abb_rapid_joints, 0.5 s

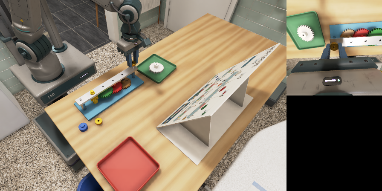R joints -20 16 13 104 -4 60 -143, 456 236 105, 0 1 -100, -4 -100 -1, 25. Torso joints 421. Base. Camera 885 -178 617, -41 47 -78, 74 68 1
MoveAbsJ [-19.6,15.6,13.2,104.3,-3.7,60.3,-143.3], vmax, fine, tool0;
g_MoveTo 25.1;
Set_torso [421.1];
Set_base [0.0,0.0,0.0];

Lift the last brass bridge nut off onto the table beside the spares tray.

MoveAbsJ [-21.2,17.1,10.6,101.3,-3.3,61.6,-129.1], vmax, fine, tool0;
g_MoveTo 0.1;
